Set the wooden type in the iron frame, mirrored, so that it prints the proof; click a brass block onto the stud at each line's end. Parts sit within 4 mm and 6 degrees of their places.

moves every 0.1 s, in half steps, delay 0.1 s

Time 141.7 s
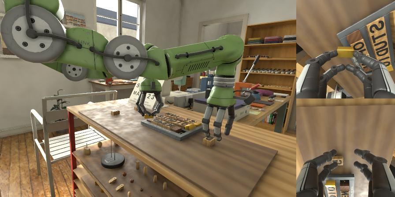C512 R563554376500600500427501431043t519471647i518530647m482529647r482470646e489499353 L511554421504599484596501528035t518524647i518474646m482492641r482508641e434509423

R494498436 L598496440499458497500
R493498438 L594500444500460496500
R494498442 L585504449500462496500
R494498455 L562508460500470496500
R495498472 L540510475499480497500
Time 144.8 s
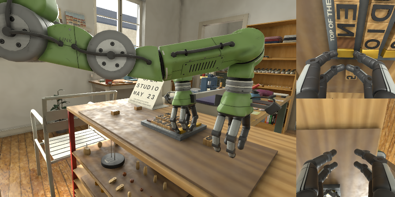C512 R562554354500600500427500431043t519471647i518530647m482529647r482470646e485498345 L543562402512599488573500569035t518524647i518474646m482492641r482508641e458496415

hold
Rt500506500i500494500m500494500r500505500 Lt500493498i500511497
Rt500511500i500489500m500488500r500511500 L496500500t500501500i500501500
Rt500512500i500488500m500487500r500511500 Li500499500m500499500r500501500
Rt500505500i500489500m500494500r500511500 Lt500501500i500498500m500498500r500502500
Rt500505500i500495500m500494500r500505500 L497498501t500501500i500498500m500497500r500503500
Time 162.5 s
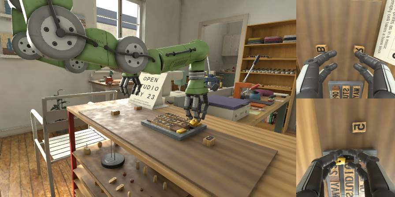C512 R556552412508600496426503432012t519486647i518514647m482513646r482465650e489497370 L480544487500600500573500569043t518529647i518470646m482471647r482529646e421503442

Rr500534491
Rr500538489
Rr500541487
Rr500542485
Rr500539485
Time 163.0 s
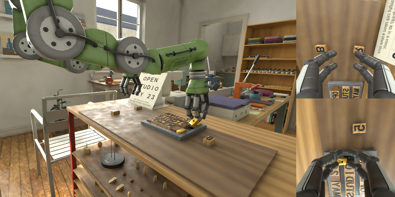C512 R557551412509600496426505433013t519486647i518514647m482514647r482482646e488497369 L481544487500600500573500569043t518529647i518470646m482471647r482529646e421503442

hold
Rr500496504
Rr500483509
Rr500480509
Rt500499500i500501500m500499499r500484506
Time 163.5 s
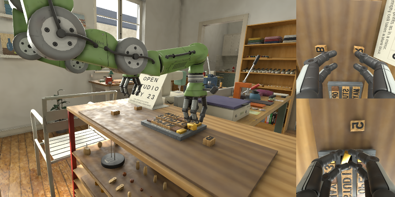C512 R554555412506600494427500432012t519486647i518514647m482515647r482498642e488497370 L481544487500600500573500569043t518529647i518470646m482471647r482529646e421503443

R497498497498504499500t500494500i500507500m500506500r500485503
R497500497498512499500t500491500i500509500m500509500r500487501
R496500498497522497500
R499500497494530495500
R498498495494532495500
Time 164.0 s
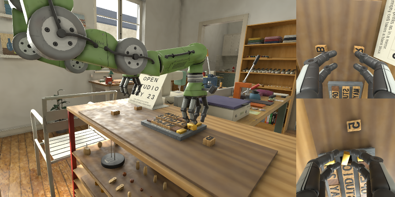C512 R554555411507599491419500441029t519477647i518522647m482522647r482478646e488497370 L481544487500600500573500569043t518529647i518470646m482471647r482529646e421503442

R498498495493532497500
R497498497495528497500
R497498497496520498500
R497500497498510499500
hold
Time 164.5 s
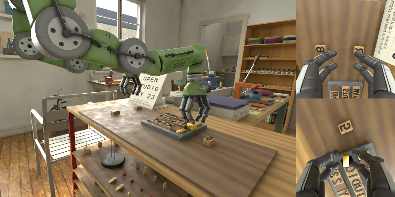C512 R554555410506599485407500462031t519477647i518523647m482523647r482477646e489497372 L481544487500600500573500569043t518529647i518470646m482471647r482529646e421503442

hold
R498504499
R498512499
R498518499
R498520499
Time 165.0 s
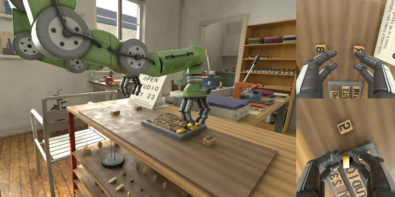C512 R554557410506599484407500463031t519477647i518523647m482523647r482477646e489498372 L481544487500600500573500569043t518529647i518470646m482471647r482529646e421503442

R498518499
R498514499
R496510498
hold
R499500497
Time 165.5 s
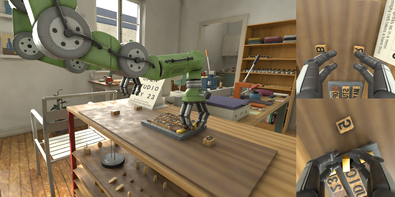C512 R554561411506599484407500463031t519477647i518523647m482523647r482477646e489499372 L481544487500600500573500569043t518529647i518470646m482471647r482529646e421503442

hold
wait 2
R498500499t500505500i500495500m500495500r500505500
hold
Rt500505500i500495500m500495500
Rt500505500i500495500m500495500r500505500
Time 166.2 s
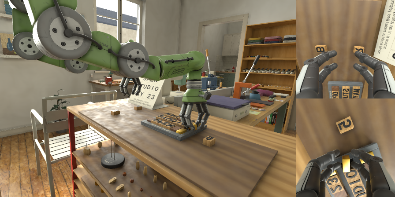C512 R554561410506599484407500463024t519480647i518520647m482520647r482480646e489500372 L481544487500600500573500569043t518529647i518470646m482471647r482529646e421503442

Rt500504500i500496500m500496500
Rt500502499i500497499m500496499r500503499
Rt500505498i500492497m500491497r500508497
Rt500509496i500486494m500485493r500514494
R499494497t500510496i500484493m500482492r500517493
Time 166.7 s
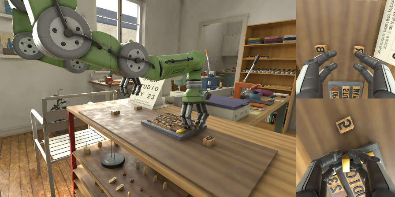C512 R554561410506599484407500463011t519486646i518513646m482516647r482484646e489500372 L481544487500600500573500569043t518529647i518470646m482471647r482529646e421503442

R497488497t500507497i500490495
R497476497t500494503i500510504m500501501r500502501
R499468497m500501502
R498468495500492500500
R495476487502482501500
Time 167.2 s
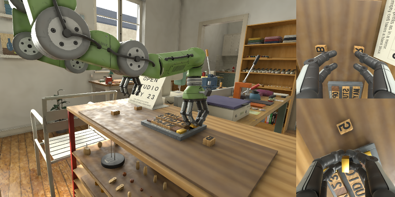C512 R554557410506599485407500463007t519488646i518511645m482516647r482483647e489498372 L481544487500600500573500569043t518529647i518470646m482471647r482529646e421503442

R489486475504464502500r500504499
R485494466504446502500t500499500r500502499
R483498459503434503500m500499499r500500499
R482500459504430506500r500499500
R482500457504430506500
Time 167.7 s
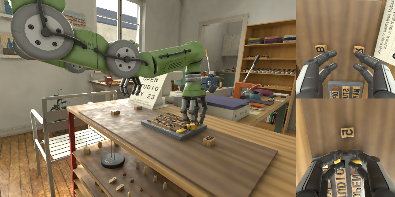C512 R552554403510599491429500430013t519486646i518514646m482514647r482487646e483500364 L481544487500600500573500569043t518529647i518470646m482471647r482529646e421503442

R484500458502430505500
R484500458502428505500
R482500459501428507500
R482500459501430507500
R483500459499430506500
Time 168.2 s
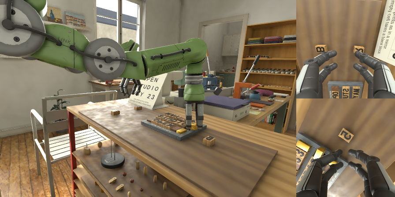C512 R547554392508600499488500401013t519486646i518514646m482514646r482486647e475500355 L481544487500600500573500569043t518529647i518470646m482471647r482529646e421503443

R483502459497428505500
R483504459497428507500e491504485
R484514462497434507500e494510489
R486526467497442505500
R491532476498460504500
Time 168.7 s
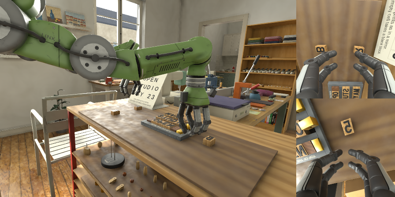C512 R543556382501600501551500414013t519486646i518514646m482514646r482486647e472500350 L481544487500600500573500569043t518529647i518470646m482471647r482529646e421503443

R493532486497478501500
R495520496498490499500
R496506498
hold
hold
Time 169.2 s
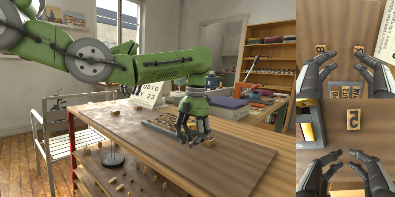C512 R542562378500600500568500427013t519486646i518514646m482514646r482486647e470501349 L481544487500600500573500569043t518529647i518470646m482471647r482529646e421503443

R500482500500502500500t500497500i500503500m500504500r500496500
R500466504500508500500t500492500i500508500m500509500r500492500
R507464519503526499500m500508500r500492500
R511472534503544497500r500495500
R516482542503558495500
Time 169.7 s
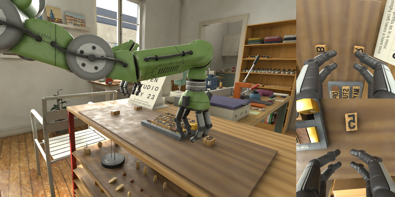C512 R543557380500600501561500421026t519479646i518520646m482521646r482480647e471500350 L481544487500600500573500569043t518529647i518470646m482471647r482529646e421503443

R519492546503564495500
R519498549503566495500
R517498550502566492500
R517498550500566491500
R518496548499566493500
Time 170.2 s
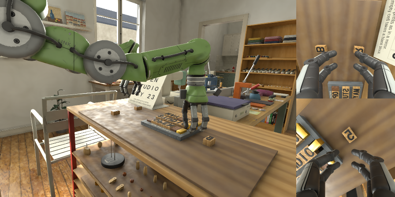C512 R548555393506600500507500400029t519478646i518522646m482523646r482478647e477502356 L481544487500600500573500569043t518529647i518470646m482471647r482529646e421503443

R518496548501566494500
R518498548499566493500
R518498548499564493500
R516498542498558495500
R512498532498544495500
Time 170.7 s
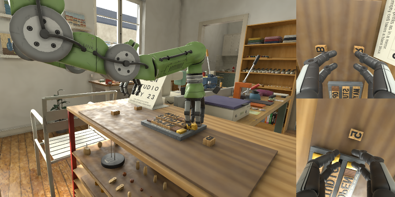C512 R553555406510599493447500415029t519478646i518522646m482523646r482478647e484502366 L481544487500600500573500569043t518529647i518470646m482471647r482529646e421503443

R506498520500530496500
R502498510501514498500
R499498502500504500500
hold
hold
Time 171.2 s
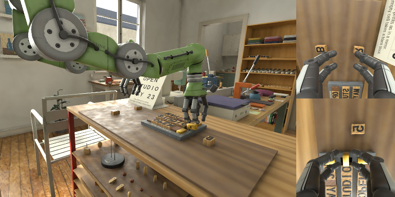C512 R555555411510599490428500430029t519478646i518522646m482523646r482478647e488500371 L481544487500600500573500569043t518529647i518470646m482471647r482529646e421503442

hold
hold
R499498497
hold
R499500497
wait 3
R499506497502500501500
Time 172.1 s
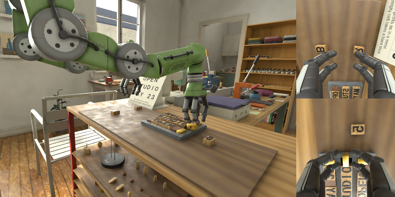C512 R555555411510599490428500430029t519478646i518522646m482523646r482478647e488500370 L481544487500600500573500569043t518529647i518470646m482471647r482529646e421503443

R501516498504500502500
R501520498
R498520499
R498518499
R498512499
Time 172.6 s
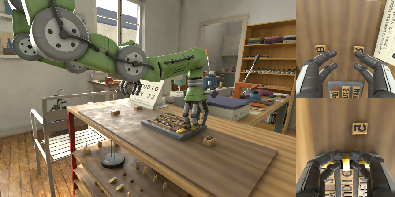C512 R556560411509599491428500430029t519478646i518522646m482523646r482478647e488502370 L481544487500600500573500569043t518529647i518470646m482471647r482529646e421503443

R498508499
R496506498
hold
R498500499
hold
hold
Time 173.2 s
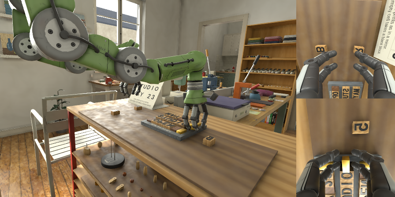C512 R556562411509599491428500430029t519478646i518522646m482523646r482478647e488503370 L481544487500600500573500569043t518529647i518470646m482471647r482529646e421503443

Rt500502500i500498500m500498500r500503500
Rt500505500i500496500m500495500r500505500
Rr500505500
Rt500505500i500496500m500495500r500505500
Rt500505500i500496500m500495500r500505500
Rt500504500i500496500m500495500r500505500
Rt500505500i500496500m500499500r500501500
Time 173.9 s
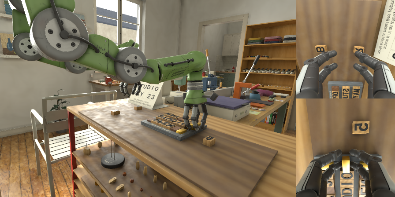C512 R556562411509599491428500430017t519485646i518517646m482517647r482484647e488503370 L481544487500600500573500569043t518529647i518470646m482471647r482529646e421503443

Ri500496500m500500499
Ri500496500m500500499r500500499
Ri500501500m500498499r500502499
Rt500503498i500496498m500492497r500508497
Rt500508496i500489495m500485495r500514495
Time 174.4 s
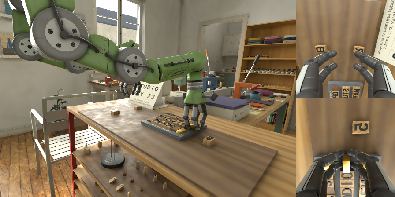C512 R556562411509599491428500430007t519490646i518512646m482517647r482485647e488503370 L481544487500600500573500569043t518529647i518470646m482471647r482529646e421503443

Rt500512494i500483492m500479491r500520491
Rt500509496r500520491
Rt500501500i500497499m500489496r500511496
Rt500496502i500504502m500496499r500505499
hold
hold
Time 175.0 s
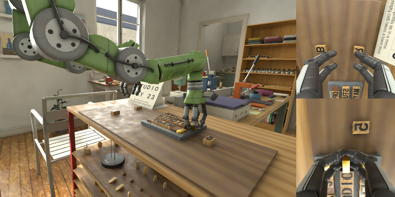C512 R556562411509599491428500430000t519493645i518507644m482515646r482486646e488503370 L481544487500600500573500569043t518529647i518470646m482471647r482529646e421503443

Rt500505498i500494498m500488496r500512495
Rt500510495i500487494m500481492r500519491
Rt500510495i500486493m500479491r500520491
Rt500505497i500492496m500484493r500516493
Rt500497501i500503501m500494498r500505498
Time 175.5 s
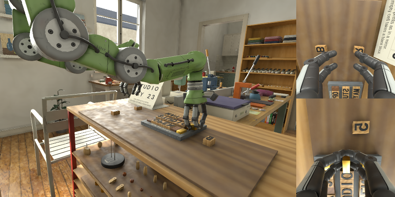C512 R556562411509599491428500430000t519495644i518506644m482515646r482487646e488503370 L481544487500600500573500569043t518529647i518470646m482471647r482529646e421503443

Rt500496501i500505501m500495498
Ri500504501
Rt500501499i500499499m500492497r500508497
Rt500507497i500491496m500484494r500516494
Rt500510496i500486494m500479491r500520491
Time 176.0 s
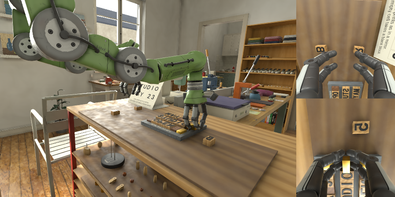C512 R556562411509599491428500430000t519492644i518509644m482516646r482486646e488503370 L481544487500600500573500569043t518529647i518470646m482471647r482529646e421503443

Ri500488495r500520491
Rt500501500i500498500m500489496r500511496
Rt500496502i500505502m500496499r500505499
hold
Ri500503501m500495498r500505498
Rt500504498i500495498m500488495r500512495
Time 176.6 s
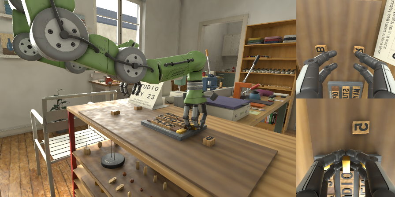C512 R556562411509599491429501430003t519491645i518510645m482516647r482486647e488503370 L481544487500600500573500569043t518529647i518470646m482471647r482529646e421503443

Rt500510495i500487494m500480492r500519491
Rt500510495i500486493m500479491r500520491
Rt500504498i500493497m500484494r500516494
Rt500497501i500504501m500494498r500506498
Rt500496502i500505502m500495499r500505499
Rt500497501r500505498
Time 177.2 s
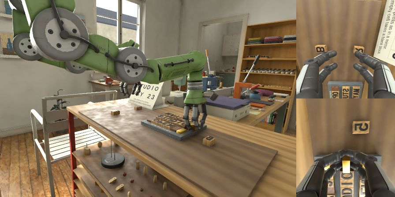C512 R556562411509599491428500430000t519494644i518507643m482515646r482486646e488503370 L481544487500600500573500569043t518529647i518470646m482471647r482529646e421503443

Rt500503498i500495498m500488495r500512495
Rt500509495i500487494m500480491r500519491
Rt500510496i500486494m500479491r500520491
Rt500505498i500493497m500484493r500516493
Rt500497501i500504501m500494498r500505498
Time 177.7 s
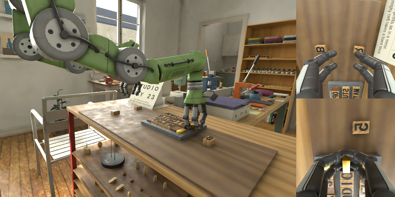C512 R556562411509599491428500430000t519495644i518506643m482515646r482487646e488503370 L481544487500600500573500569043t518529647i518470646m482471647r482529646e421503443

Rt500496502i500505502m500495499r500504499
Rt500497501
Rt500503499i500495499m500488496r500512496
Rt500509496i500487494m500480492r500519492
Rt500510496i500486494m500479491r500520491
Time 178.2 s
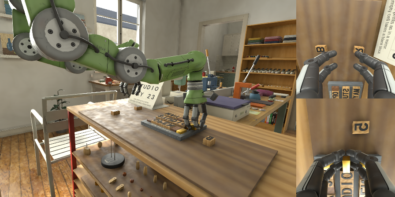C512 R556562411509599491429500430000t519493644i518508644m482515647r482486646e488503370 L481544487500600500573500569043t518529647i518470646m482471647r482529646e421503443

Rt500505498i500493497m500484493r500516493
Rt500497501i500504501m500494498r500505498
Rt500496501i500505501m500495498r500504498
Ri500504501
Rt500503498i500495498m500488495r500512495
Rt500509496i500487495m500481492r500519492
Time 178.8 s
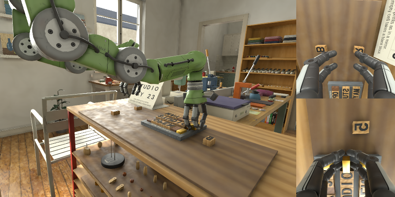C512 R556562411509599491429500430003t519491645i518510644m482515647r482486646e488503370 L481544487500600500573500569043t518529647i518470646m482471647r482529646e421503443

Rt500510496i500486494m500480491r500520491
Rt500506497i500491496m500482492r500518492
Rt500498501i500502501m500492498r500507498
Rt500496502i500505502m500495499r500504499
Rm500495498
Rt500501499i500498499m500490496r500509496
Rt500508496i500489495m500483492r500517493
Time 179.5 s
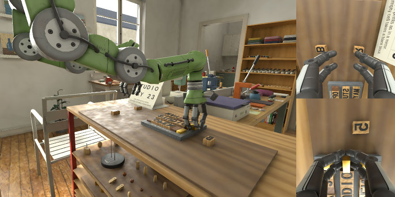C512 R556562411509599491429501430003t519491645i518510645m482516647r482486647e488503370 L481544487500600500573500569043t518529647i518470646m482471647r482529646e421503443

Rt500510495i500486493m500479491r500520491
Rt500507497i500490495m500481492r500519492
Rt500499501i500501501m500491497r500509497
Rt500496502i500505502m500495499r500504499
hold
Rt500501499i500499499m500490496r500509496
